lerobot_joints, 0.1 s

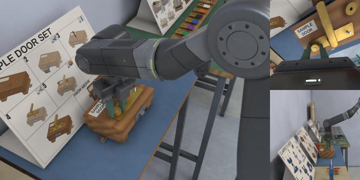R joints -33 29 84 0 68 -168, 497 203 92, 0 0 -100, 35 -94 0, 29. Torso joints 378. Base. Camera -51 343 688, 69 -25 -68, -34 -94 0
{"j1.pos": -32.6, "j2.pos": 28.7, "j3.pos": 83.6, "j4.pos": 0.1, "j5.pos": 67.6, "j6.pos": -167.7, "grip.pos": 26, "t1.pos": 378.3, "forward.pos": 0.0, "left.pos": 0.0, "turn_left.pos": 0.0}

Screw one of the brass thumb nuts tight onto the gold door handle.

{"j1.pos": -32.7, "j2.pos": 28.7, "j3.pos": 83.7, "j4.pos": 0.1, "j5.pos": 67.6, "j6.pos": -167.7, "grip.pos": 0, "t1.pos": 378.3, "forward.pos": 0.0, "left.pos": -0.1, "turn_left.pos": 0.0}
